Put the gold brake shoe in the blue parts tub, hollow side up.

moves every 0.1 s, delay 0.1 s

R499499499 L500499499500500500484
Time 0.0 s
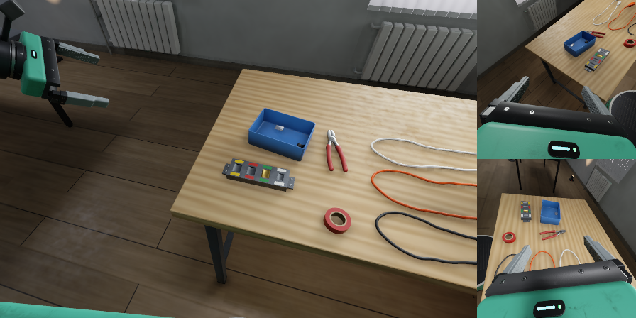C549 R625570346431552550536464586110e657596243 L432569367566558548536533413110e374608285

L506501498500501500500
L517505498499502501479
L530509498497504503500
L541513497496506504484e516502519
L547516496496508505500e521503522
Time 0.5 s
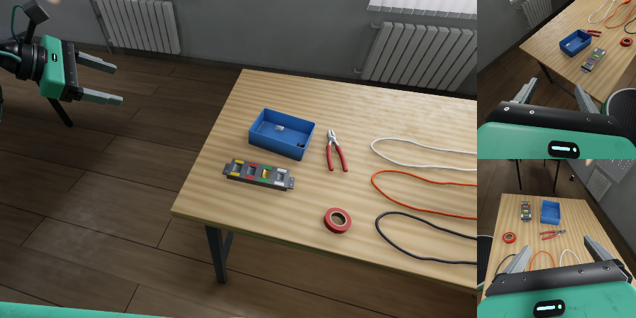C549 R625570346431552550536464586110e657596243 L445573366566562542529531409062e378609290

L549517496495509505485e523502524
L549518496494509505500e525500526
L549519495494510506484e528500526
L548520495494511507500e530500525
L547521495493511507484e532500524
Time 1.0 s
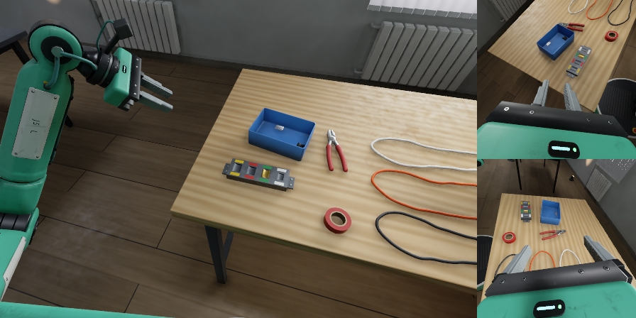C549 R625570346431552550536464586110e657596243 L472583364564573522508522403031e392609303

L546522495493510506500
L545523495494510506485e524494520
L544525495494510506500e521491519
L542527495494510506500
L540530495494510505500
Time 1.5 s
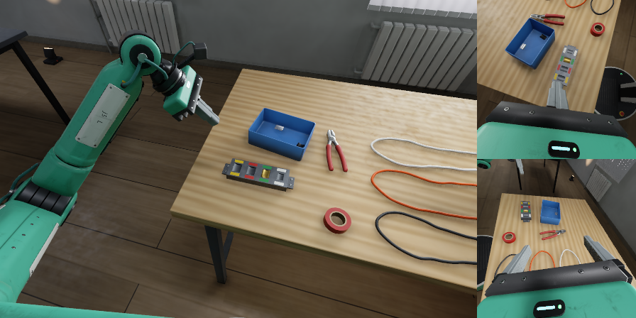C549 R624570346431552550536464586110e657596243 L497597362556583501487510401000e406607314

L539532495495509505500
L534533495496507504500
L527532495497506503500
L519528495498504502500
L512522496499502501500
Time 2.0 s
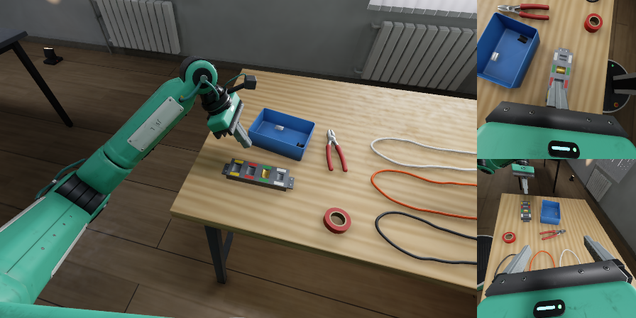C549 R624570345431552550536464586110e657596243 L514615359549586487474501404000e419610317

L506514498
L502505499500500500500
hold
hold
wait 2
L498498498
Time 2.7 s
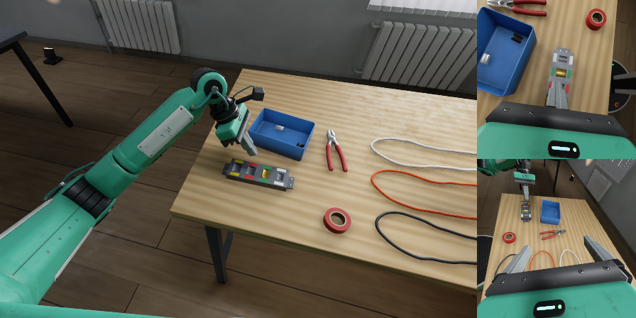C549 R624570345431552550536464586110e657596243 L516619359549586486473500404000e421611316

Le503502499
hold
hold
L500501499
L505510494
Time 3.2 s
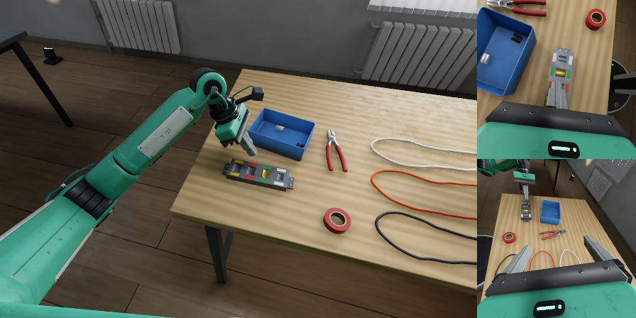C549 R624570346431552550536464586110e657596243 L516619359549586486473500404000e421612316

L510519489
L512522489
L511521491
L509516494
L507511496
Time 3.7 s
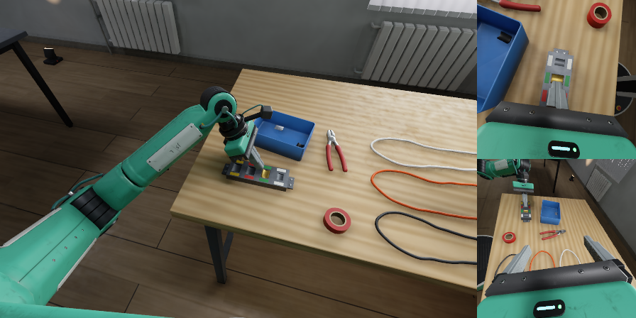C549 R624570346431552550536464586110e657596243 L522630354549586486473500404000e423617313

L505507497
L504505498
L504503498
L504502498
L502501498
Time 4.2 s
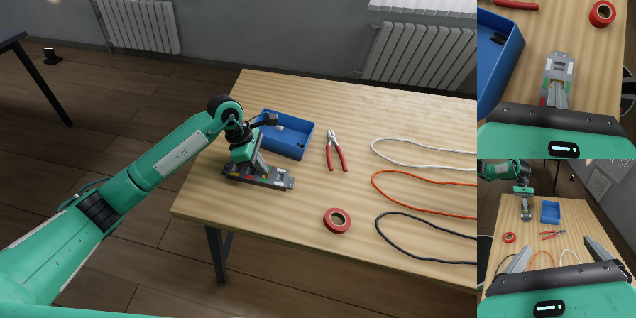C549 R624570346431552550536464586110e657596243 L525633353549586486473500404000e425618312

L501499499
L501496499
L501492498500500500538
L503491497
L505494498
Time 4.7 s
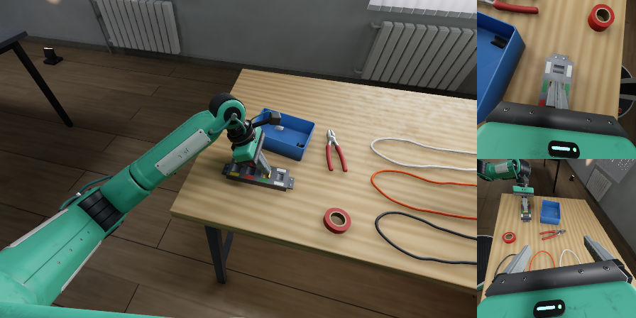C549 R624570345431552550536464586110e657596243 L526631353549586486473500404021e426617313

L505499498
L504503498e507504498
L502505498
L500504499
L499502499
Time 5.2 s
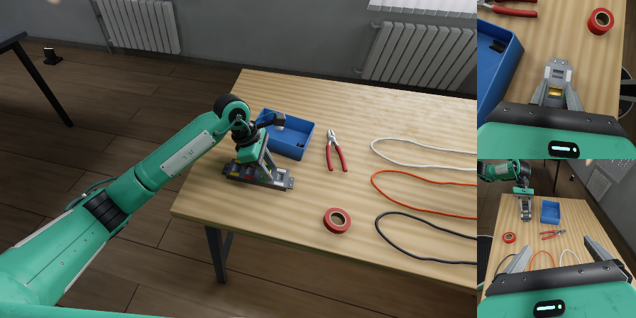C549 R624570346431552550536464586110e657596243 L528632352549586486473500404038e428618313

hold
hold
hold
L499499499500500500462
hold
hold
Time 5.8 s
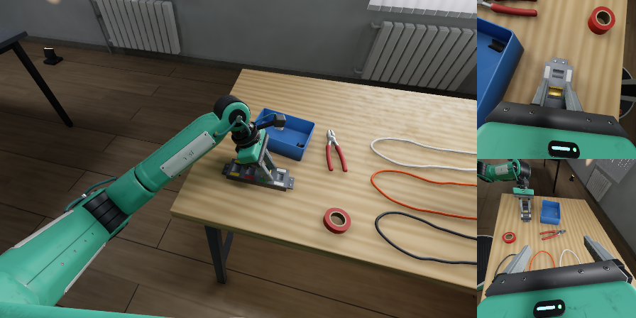C549 R624570346431552550536464586110e657596243 L528632352549586486473500404027e428618312

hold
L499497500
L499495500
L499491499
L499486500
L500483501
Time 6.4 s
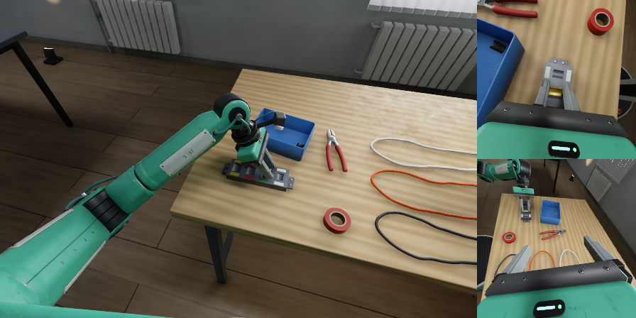C549 R624570346431552550536464586110e657596243 L528630352548586486473500404027e429617314

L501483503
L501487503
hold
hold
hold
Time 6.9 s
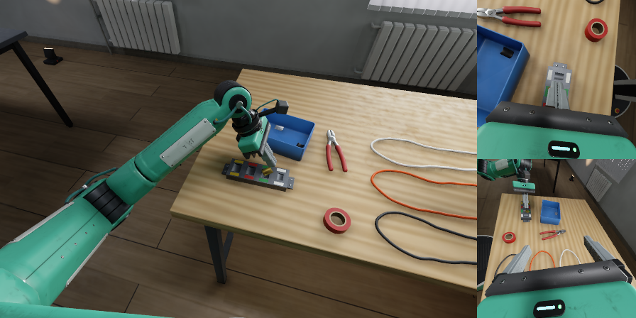C549 R624570346431552550536464586110e657596243 L529624354548586486473500404000e430614316

L499498499
L499499499500500500540
L499499499500500500540
L499500499500500500540
L499499499500500500525
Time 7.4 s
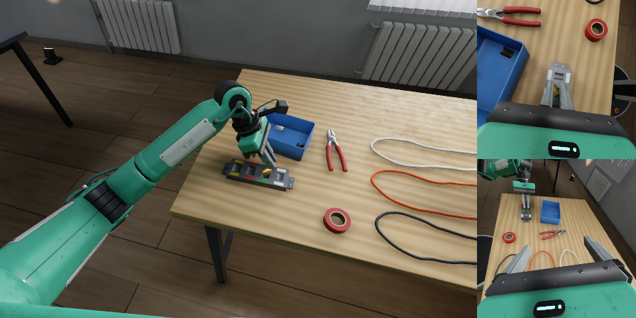C549 R624570346431552550536464586110e657596243 L529624354548586486473500404034e430614316

hold
hold
hold
hold
L499501500500495500500
L499503501500489500500
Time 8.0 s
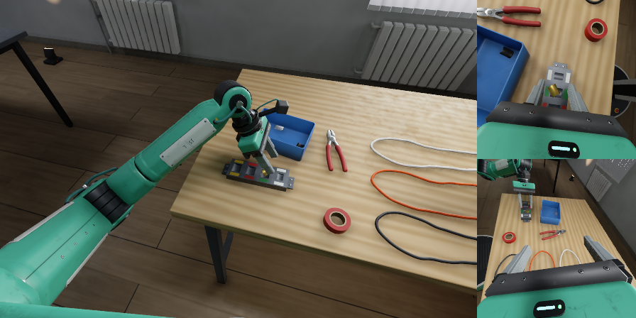C549 R624570346431552550536464586110e657596243 L529624354549587488476500403048e430615316

L498504501500486501500
L498504501500484501500
L499505501500483501500
L499504501500483501496
L499504501501484501500
